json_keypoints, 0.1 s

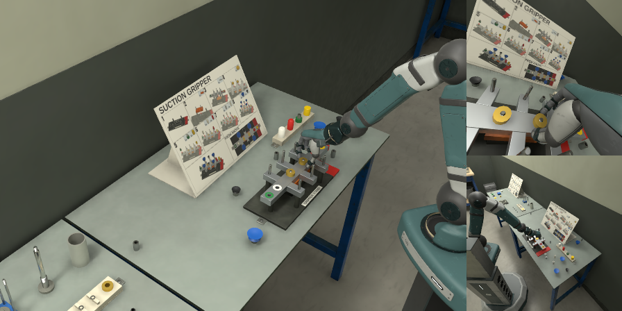R 264 -421 916, 20 0 -98, 15 -99 4, 19, tips 13 24 124, 15 69 125, 6 45 63. Base. Camera 898 680 1906, -27 -74 -62, -95 31 5
{"arm": {"points": [240.1, -420.5, 1034.1, 261.1, -402.0, 915.8, 267.0, -440.0, 917.2], "thumb": [13.2, 23.6, 124.0], "index": [15.5, 69.2, 125.3], "middle": [6.3, 44.9, 63.2]}, "base": [0.0, 0.0, 0.000]}

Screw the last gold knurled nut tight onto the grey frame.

{"arm": {"points": [251.1, -417.6, 1035.3, 258.9, -400.0, 914.9, 270.8, -441.5, 917.4], "thumb": [14.8, 20.6, 124.0], "index": [15.5, 73.0, 125.3], "middle": [6.3, 44.3, 69.3]}}
